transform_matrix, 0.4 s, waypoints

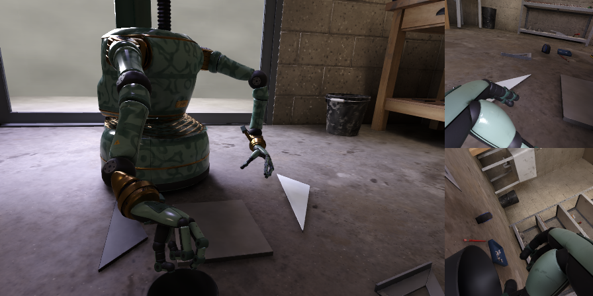R 531 -470 139, 50 -31 -81, 86 7 51, 21, tips 14 16 90, 14 62 91, 5 36 60. L 355 123 68, -8 -80 -60, -99 11 -1, 81, tips 13 10 103, 18 -89 104, 3 -89 105. Camera 739 -711 419, -51 81 -29, 84 54 4
right matrix: 0.103 0.857 0.504 0.531 0.949 0.066 -0.307 -0.470 -0.297 0.511 -0.807 0.139; gripper: 0.021; thumb: 0.014 0.016 0.090; index: 0.014 0.062 0.091; middle: 0.005 0.036 0.060
left matrix: -0.068 -0.994 -0.080 0.355 -0.596 0.105 -0.796 0.123 0.800 -0.006 -0.600 0.068; gripper: 0.081; thumb: 0.013 0.010 0.103; index: 0.018 -0.089 0.104; middle: 0.003 -0.089 0.105

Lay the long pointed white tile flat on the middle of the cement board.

right matrix: 0.108 0.857 0.503 0.476 0.943 0.072 -0.325 -0.447 -0.315 0.510 -0.801 0.143; index: 0.013 0.063 0.091; middle: 0.005 0.036 0.061
left matrix: 0.011 -0.994 0.106 0.396 -0.860 -0.063 -0.506 0.132 0.510 -0.085 -0.856 0.067
